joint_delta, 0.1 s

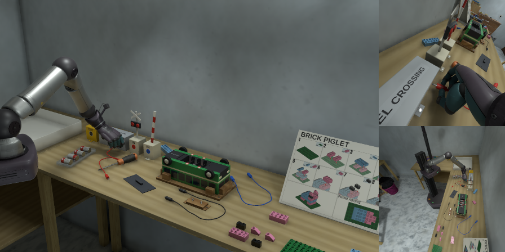R joints -38 68 17 73 -71 56 154, 548 370 28, 20 20 -96, 60 -80 -4, 1, tips 16 35 106, 18 57 108, 6 45 62, -10 43 56, -22 42 50. Torso joints 762. Base. Camera 80 -1593 943, 37 85 -37, 92 -40 0

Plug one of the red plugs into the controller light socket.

R492485491536490489546499t504523485i506477483m500500499r500500500l501499501 B500500500
